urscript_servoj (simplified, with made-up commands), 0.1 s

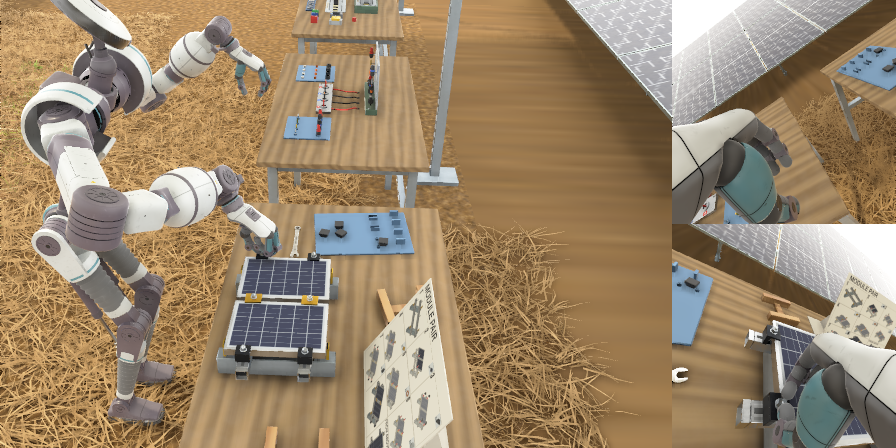R joints 116 65 -117 134 40 -79 104, 574 -275 116, 1 1 -100, 91 -42 0, 0, tips 23 43 134, 27 70 136, 9 55 84. L joints 4 56 49 133 69 -97 14, 444 524 290, 0 1 -100, -100 0 0, 40, tips 21 -28 153, 33 -89 155, 9 -88 155. Torso joints 503. Base. Camera 807 -1739 1232, -1 83 -56, 100 3 2
right: servoj([2.0330, 1.1355, -2.0343, 2.3363, 0.6900, -1.3795, 1.8209])
right: rq_move(255)
right: set_thumb([0.023, 0.043, 0.134])
right: set_index([0.027, 0.070, 0.136])
right: set_middle([0.009, 0.055, 0.084])
left: servoj([0.0683, 0.9759, 0.8531, 2.3166, 1.2070, -1.6883, 0.2505])
left: rq_move(169)
left: set_thumb([0.021, -0.028, 0.153])
left: set_index([0.033, -0.089, 0.155])
left: set_middle([0.009, -0.088, 0.155])
set_torso([0.503])
set_base([0.000, 0.000, 0.0000])

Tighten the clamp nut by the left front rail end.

right: servoj([2.0007, 1.0787, -1.9994, 2.3283, 0.7337, -1.5363, 2.0080])
right: set_thumb([0.026, 0.059, 0.126])
right: set_index([0.030, 0.054, 0.127])
right: set_middle([0.009, 0.055, 0.083])
left: servoj([0.0690, 0.9761, 0.8545, 2.3175, 1.2080, -1.6890, 0.2513])
left: rq_move(170)
set_base([0.000, 0.000, -0.0002])
